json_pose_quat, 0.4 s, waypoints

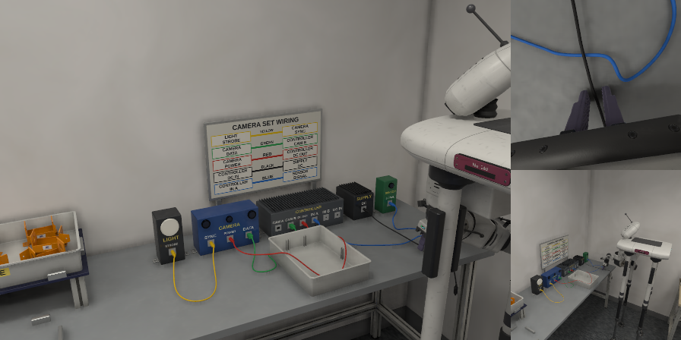R 520 -195 16, 28 5 -96, 14 -99 -1, 20. Base. Camera -620 946 838, 87 -37 -32, -40 -92 -3
{"arm": {"position": [0.520, -0.195, 0.016], "rotation": [0.016, -0.987, -0.071, -0.142], "gripper": 0.020}, "base": [0.000, 0.000, 0.000]}

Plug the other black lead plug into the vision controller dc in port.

{"arm": {"position": [0.520, -0.195, 0.017], "gripper": 0.002}}
